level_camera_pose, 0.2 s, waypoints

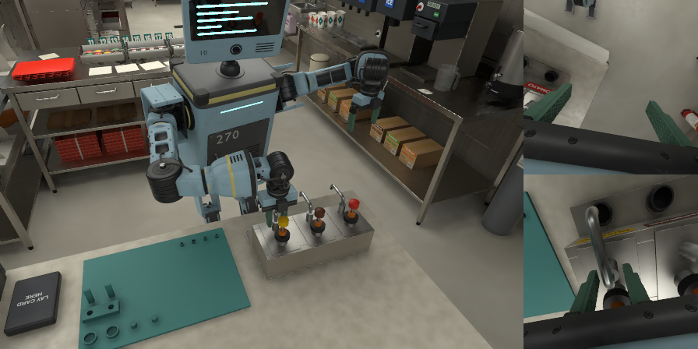R 59 766 773, 0 100 0, 94 0 34, 36. L 384 609 1130, 0 100 0, 84 0 54, 110. Base. Camera 906, 1 60 80, 100 -2 0
R515691443500600500594500534036 L596652532500600500584500554110 B500500500

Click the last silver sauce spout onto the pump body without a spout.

R515692443500600500594500534050
